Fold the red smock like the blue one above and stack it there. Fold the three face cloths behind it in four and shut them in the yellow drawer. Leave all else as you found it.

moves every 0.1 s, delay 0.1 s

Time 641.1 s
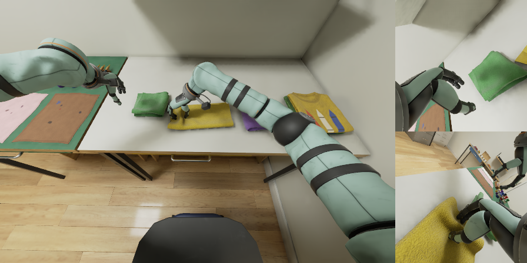C558 R481607336499600500400499494028t512517605i518558605m503557605e561570295 L430583341500600499510499400046t513490605i518432605m503431605e378533265 E500541

Rt500506500i500495500m500496500
Rt501507499i500495500m500496500
Rt501507499i500495500m500496500
Ri500495500m500496501
Rt500505500i500494500m500496500
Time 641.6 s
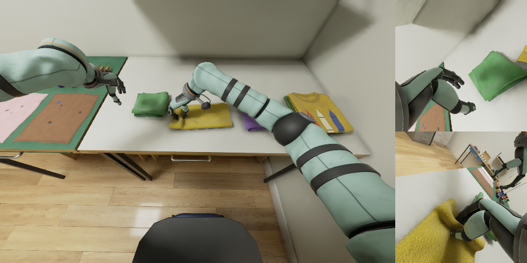C558 R481607336500600500400500494016t513523604i518552606m503551605e561570295 L430583341500600499510499400046t513490605i518432605m503431605e378533265 E500541

Rt500505500i500494500m500495500
Rt500505500i500493500m500494500
Ri500492499
R502502499t500502500i500491498m500494500
Rt500502499i500491497m500493499
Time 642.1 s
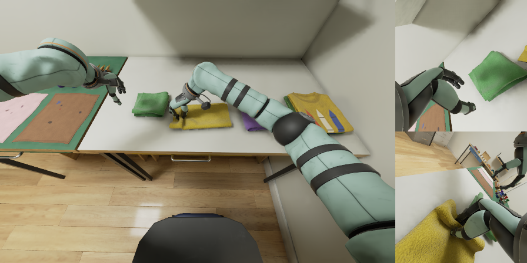C558 R481607336499600500400499494010t512523605i518546607m503546606e561570295 L430583341500600499510499400046t513490605i518431605m503431605e378533266 E500541

Ri500496499m500493499
Rt501515497i499491497m500496498
Rt504531489i497482492m501492495
Rt506544477i496474484m501488491
R502501499t507546473i495471481m502485490
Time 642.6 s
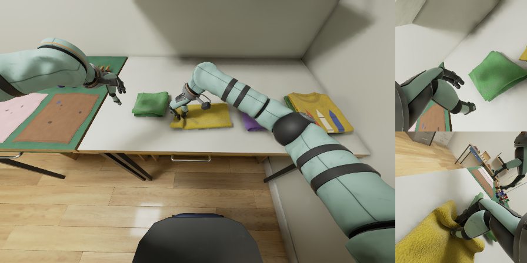C558 R481607336500600500400500494005t512524605i518541605m503542605e561570295 L430583341500600499510499400046t513490605i518432605m503431605e378533265 E500541

Rm501486491
hold
hold
Rm501485491
R501502500t507545473
hold
R501501499m501485491
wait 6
R502496499
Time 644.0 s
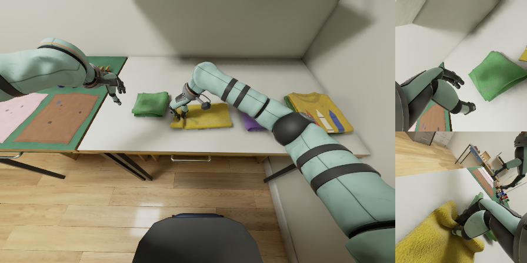C558 R481607336500600500400500494004t512525605i518541605m503542605e561570295 L430583341500600499510499400046t513490605i518431605m503431605e378533265 E500541

R503494500
R504491500
R505488499
R505486499
R505485499
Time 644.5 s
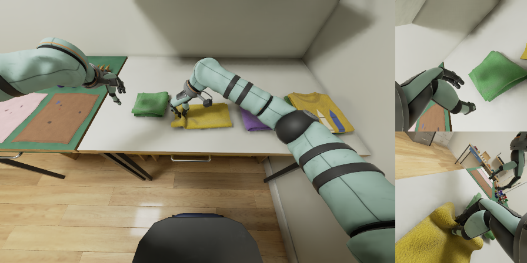C558 R482603336500600500400500494003t512526605i518541605m503542605e562568295 L430583340500600499510499400046t513490605i518431605m503431605e378533265 E500541

R506486499
R508488500500500501500
R509489500500500503500
R510489499499500503500
R511489499499500503500
